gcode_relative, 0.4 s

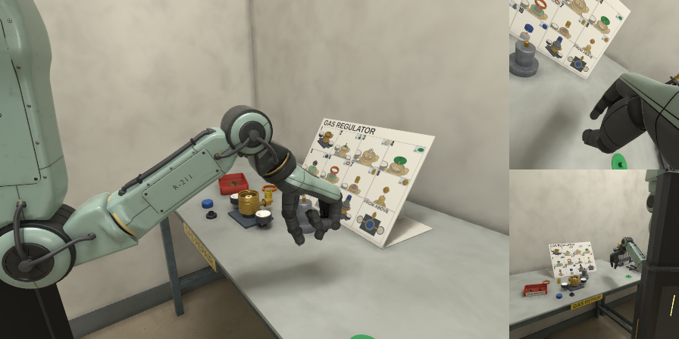R 452 136 922, 0 1 -100, 95 32 0, 11, tips 19 35 149, 20 78 150, 8 53 90, -13 48 80. Base. Camera 365 -385 1235, -3 95 -31, 100 1 -6

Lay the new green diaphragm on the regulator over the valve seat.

G91 G1 X35.8 Y-87.4 Z-1.0 A0.0 B0.2 C-11.7 S11.3
